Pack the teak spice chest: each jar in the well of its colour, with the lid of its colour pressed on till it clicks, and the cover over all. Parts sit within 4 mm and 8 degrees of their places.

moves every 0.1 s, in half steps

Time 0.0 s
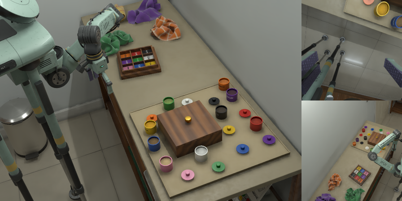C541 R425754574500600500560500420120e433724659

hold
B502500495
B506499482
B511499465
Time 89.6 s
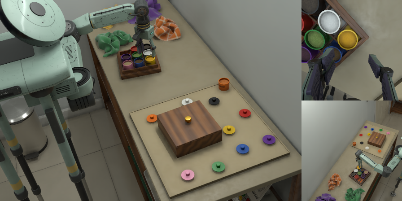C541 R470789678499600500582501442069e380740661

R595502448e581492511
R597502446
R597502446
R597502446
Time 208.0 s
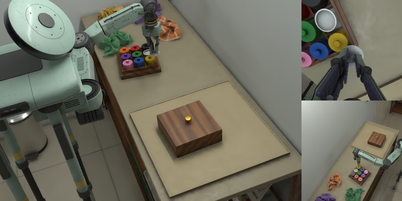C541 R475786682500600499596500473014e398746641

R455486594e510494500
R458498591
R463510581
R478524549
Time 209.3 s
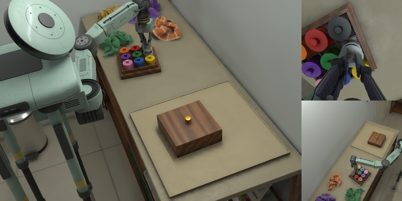C541 R466794701499600500596500473014e400750643

R500532500e494508501
R500524500
R500520498
R500520500
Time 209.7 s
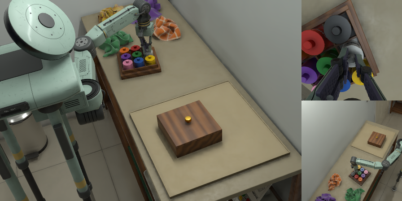C541 R466799701500600500596500473014e399752643

R500524500
R500528500
hold
R500514500
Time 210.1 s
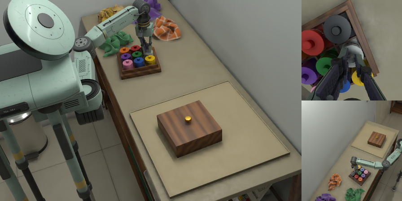C541 R466799701500600501596500473014e398753643

R500502500
R500498500
hold
hold
hold
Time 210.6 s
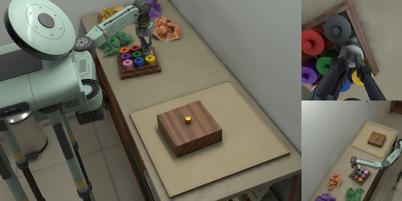C541 R466799701500600500596500473014e399753643

R500500500500500500517
hold
hold
hold
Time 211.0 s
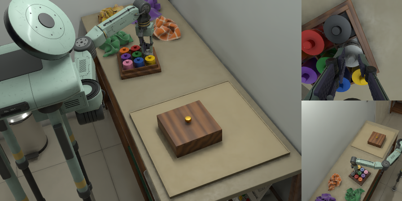C541 R466799701500600500596500473031e399753643

hold
hold
hold
hold
R502482498500500500516
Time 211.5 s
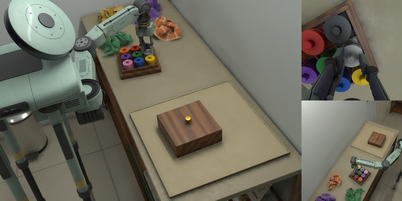C541 R466799701500600500596500473031e399753643

R504464488
R512452459e489472492
R521452432500498500500e481470491
R528460411e477476490
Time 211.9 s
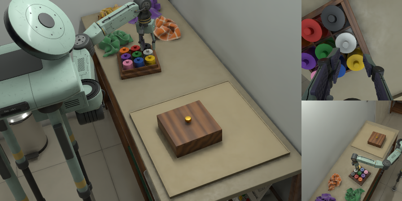C541 R469790693500600500596500474047e397748642

R530476401e479484493
R530486397e483488493
R530490397498498500500e489488494
R532492396e498492498
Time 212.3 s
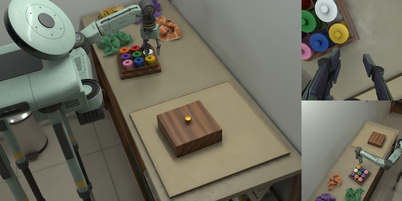C541 R476785671500600501597500474047e393744640

R532492396498498500500e504490499
R532492396e510490500
R533492394e516486499
R533492394498498500500e522484499
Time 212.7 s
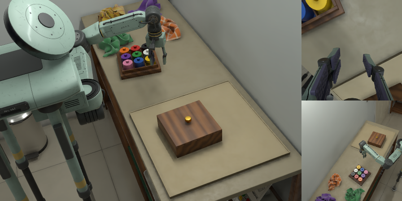C541 R483784648500600501597500475047e395741640

R532492400e529482498
R531492395e535478497
R530494397498498500500e539480498
R532492398498498500500e545478497
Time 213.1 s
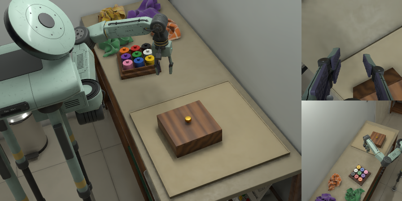C541 R489782626500600501597500477047e402737639

R532492398e551478496
R532492398e556476493
R532492396498498500500e562480491
R532492398e575504498
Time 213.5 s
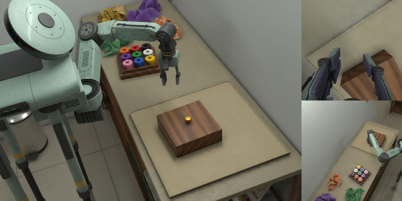C541 R496780603500600501598501478047e414732637

R532492396498498500500e582504495
R532494400e579492484
R530494397e588502481
R530496399e589504477
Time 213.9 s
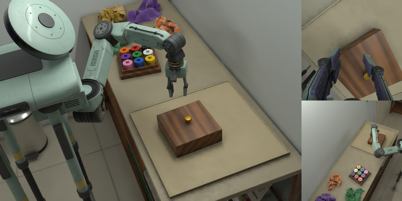C541 R502779583499600500598501479047e432732635

R532500400498498500500
R531512408e582504466
R525524421e579528474
R515532454
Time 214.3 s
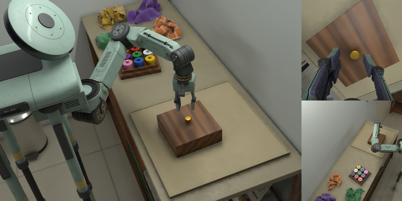C541 R509781560499600500598501480047e451733628

R504530485
R500518498
hold
hold
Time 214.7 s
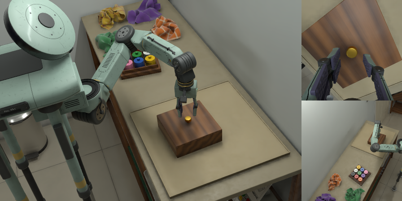C541 R510785558499600500598501480047e453735628

hold
R500514502
R500530502
R500540500
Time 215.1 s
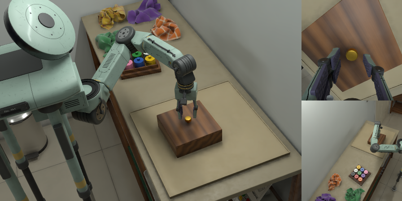C541 R510789558499600500598500480047e454737628

R500542500
R500532500
R498518500
R500508500
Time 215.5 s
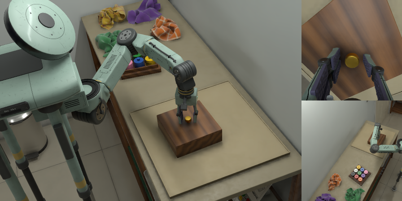C541 R510795558499600500598500480047e454740629

R500502500
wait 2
R500500500500500500460
R500500500500500500460
R500500500500500500460
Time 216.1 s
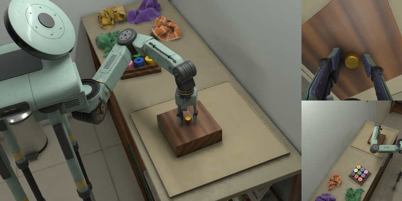C541 R510796558500600499598500480042e454741629

R500500500500500500460
R500500500500500500465
hold
hold
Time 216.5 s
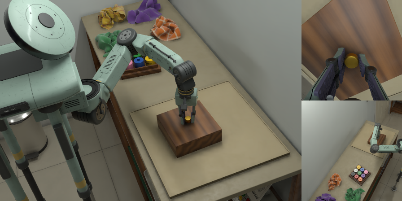C541 R510795558500600499598500480027e454741629

hold
R500492502
R497476508
R487460530
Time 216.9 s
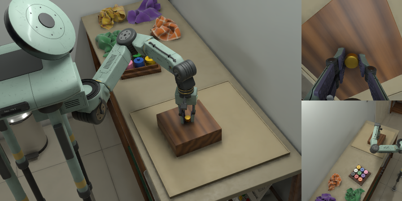C541 R510794559499600499598501480027e453740629

R474454563500502498500e439488525
R464458586500504500500e418496536
R461466595e414506535
R458476599502504500500e412514533
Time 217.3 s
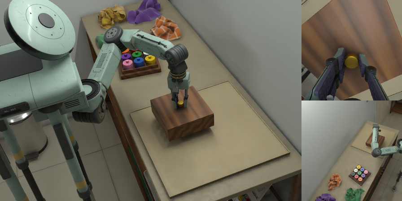C541 R503785576500600499597500478027e437740636

R459482597502504500500e415518527
R458482599500504502500e408502518
R458482601500504502500e404484507
R459482597e414496505
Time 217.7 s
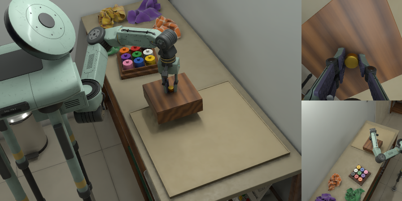C541 R494782598500600499597500474027e417741641

R459482597502502500500e419496500
R460482599502504500500e420484492
R458482599502504500500e431492491
R461482597502504500500e437488488
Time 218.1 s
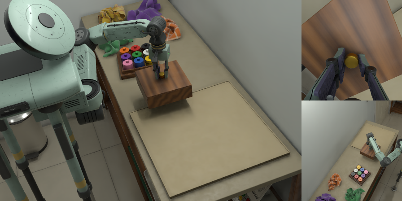C541 R484778619500600500596500471027e400740640

R460482599e442480483
R459482597500502500500e454490487
R458482599500504500500e463504492
R460482599502504500500e472508496
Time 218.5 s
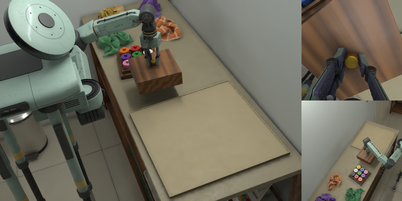C541 R475775641500600499595500468027e389739637

R460482599502504500500e475492490
R458482599e478476484
R458482599502502500500e487482490
R461482597502504500500e498496498
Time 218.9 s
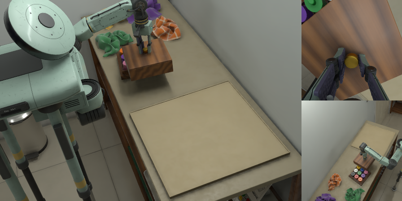C541 R466771663500600499594500465027e385737635

R461482597502504500500e508502503
R460484601e514502504
R460486599502502500500e519500505
R463496593502504500500e523502508
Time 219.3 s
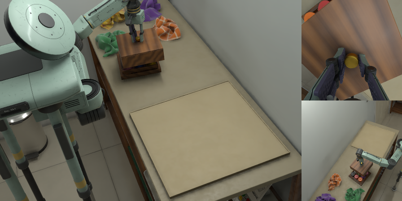C541 R457768684500600499593500463027e387737636

R466508590502504500500e527508510
R476520565e519512509
R489530533e503514505
R501524508
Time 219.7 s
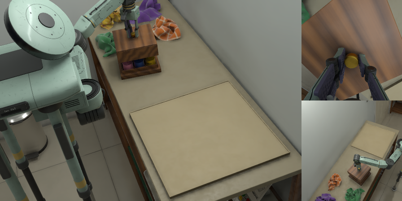C541 R451773699500600499592500461027e391740638

hold
hold
R500496498
hold
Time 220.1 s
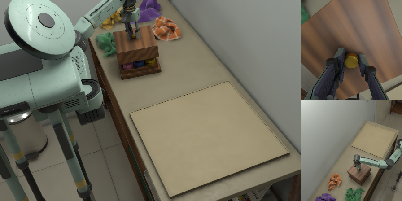C541 R451774698500600500592500461027e390741638

R500504498
R500520498
R500534500
R500544500500502500500
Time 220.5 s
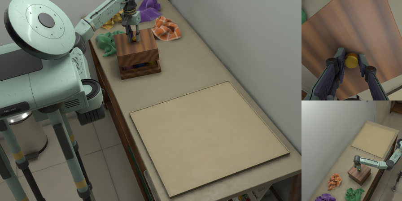C541 R451780698499600500592500461027e389743639

R500542498
R500534498
R500522500e492508499
R498518500e494504499
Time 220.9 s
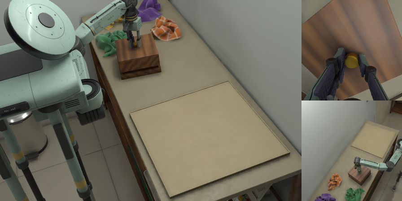C541 R452787698500600500592500460027e387747639

R498514500e496506499
R500514500e496506499
R500512500
R500510498
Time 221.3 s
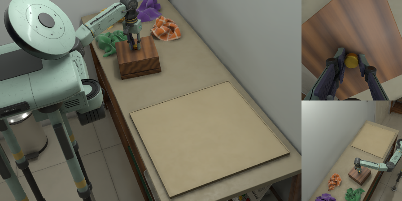C541 R451791698499600500592500461027e386749639

R500506498
hold
hold
hold
R500500500500500500518
